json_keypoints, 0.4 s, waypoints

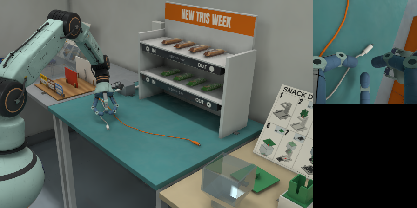R 430 118 50, -29 -56 -77, -95 5 32, 28, tips 0 -22 132, 19 11 133, -19 11 133. Base. Camera -321 -1084 726, 60 69 -41, 75 -66 1
{"arm": {"points": [464.5, 185.7, 142.9, 452.4, 116.8, 42.6, 407.3, 119.2, 57.7], "thumb": [0.0, -22.4, 132.5], "index": [18.7, 10.7, 132.6], "middle": [-18.7, 10.7, 132.6]}, "base": [0.0, 0.0, 0.000]}

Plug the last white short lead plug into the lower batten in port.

{"arm": {"points": [447.6, 155.5, 105.6, 437.0, 86.7, 4.9, 391.7, 88.7, 19.7], "index": [18.7, 10.8, 132.6], "middle": [-18.8, 10.7, 132.6]}, "base": [0.2, 0.0, 0.000]}
